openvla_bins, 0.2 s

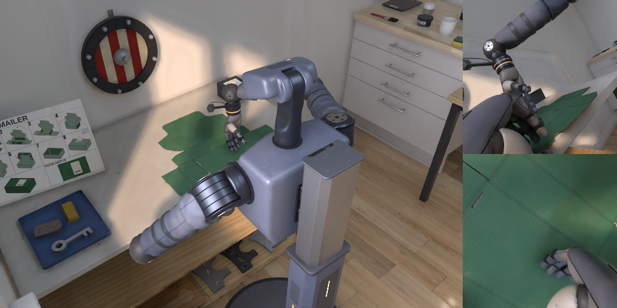R 29 -35 1752, 42 91 -5, -38 22 90, 96, tips 15 -9 124, 21 104 123, 4 102 126, -12 104 122, -28 102 103. L 49 95 1653, 29 12 95, -1 99 -12, 15, tips 15 -32 125, 21 -62 125, 4 -61 125, -12 -62 122, -28 -65 109. Base. Camera 1143, -3 -77 -64

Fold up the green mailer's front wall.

128 128 128 128 128 128 255 128 128 128 128 126 130 128 128 127 128 128 128 128 128 128 128 128 129 128 128 128 39 128 128 128 128 128 128 128 128 128 128 128 128 128 128 128 128 128 128
